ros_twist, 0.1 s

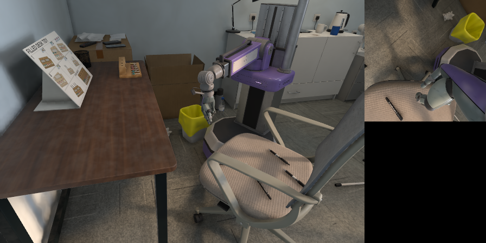R 566 80 626, 24 71 -66, -37 -56 -74, 1, tips 21 34 123, 21 64 123, 6 36 87, -9 31 78, -19 33 70. Base. Camera 1380 673 1229, -61 -60 -52, -71 70 3

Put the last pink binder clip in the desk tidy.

twist: {linear: {x: 0.015, y: 0.249, z: -0.074}, angular: {x: -0.07, y: -0.04, z: 0.65}}
gripper: {position: 0.001}
thumb: {thumb_x: 0.000, thumb_y: 0.000, thumb_z: 0.000}
index: {index_x: 0.000, index_y: 0.000, index_z: 0.000}
middle: {middle_x: 0.000, middle_y: 0.000, middle_z: 0.000}
ring: {ring_x: 0.000, ring_y: 0.000, ring_z: 0.000}
little: {little_x: 0.000, little_y: 0.000, little_z: 0.000}
cmd_vel: {linear: {x: 0.000, y: 0.000}, angular: {z: 0.00}}
